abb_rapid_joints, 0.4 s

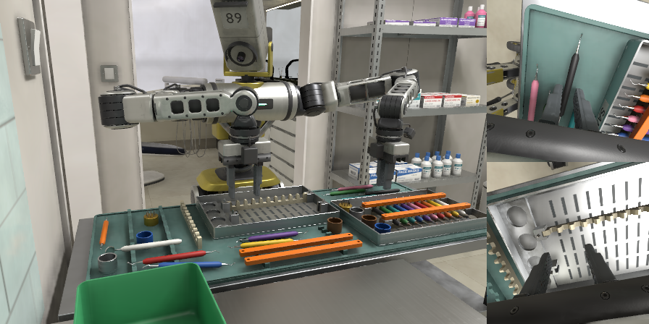R joints 95 38 -87 107 -84 94 69, 414 -127 68, 0 0 -100, -1 100 0, 50. L joints 120 66 -122 118 -82 80 -41, 378 286 38, 0 0 -100, 100 0 0, 18. Torso joints 388. Base. Camera 1213 -380 370, -92 29 -27, 30 95 0
T_ROB_R: MoveAbsJ [94.8,38.1,-87.2,107.3,-84.4,94.3,68.7], vmax, fine, tool0;
T_ROB_R: g_MoveTo 49.9;
T_ROB_L: MoveAbsJ [119.7,65.7,-121.9,118.4,-81.7,80.5,-41.2], vmax, fine, tool0;
T_ROB_L: g_MoveTo 18.3;
Set_torso [388.0];
Set_base [0.0,0.0,0.0];

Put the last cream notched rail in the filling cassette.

T_ROB_R: MoveAbsJ [94.2,49.9,-88.7,98.4,-86.5,94.2,47.8], vmax, fine, tool0;
T_ROB_L: MoveAbsJ [119.6,65.7,-122.0,118.5,-81.9,80.3,-41.1], vmax, fine, tool0;
Set_torso [389.4];
